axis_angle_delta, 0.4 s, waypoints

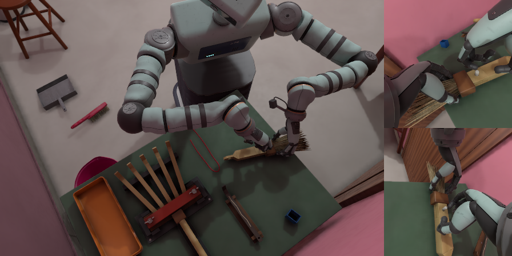R 544 1 39, 3 -3 -100, 66 75 -1, 14, tips 14 21 90, 14 58 92, 5 37 62. L 556 77 20, 0 -43 -90, -99 -10 5, 40, tips 8 -11 106, 23 -61 106, 3 -67 106. Base. Camera 856 -251 947, -43 6 -90, 25 97 -5

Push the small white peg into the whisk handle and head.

right position: 0.9 1.0 -0.2; rotation: 0.20 -0.98 0.06 8.3; gripper: 1.1; thumb: 0.0 0.2 0.0; index: 0.0 -0.4 0.0; middle: 0.0 0.0 0.0
left position: 0.1 -0.1 -0.2; rotation: -0.53 -0.81 -0.24 0.5; gripper: 2.5; thumb: 0.3 -2.9 -0.5; index: -0.2 1.3 -0.3; middle: 0.0 1.4 -0.4
base: 0.0 0.0 0.0
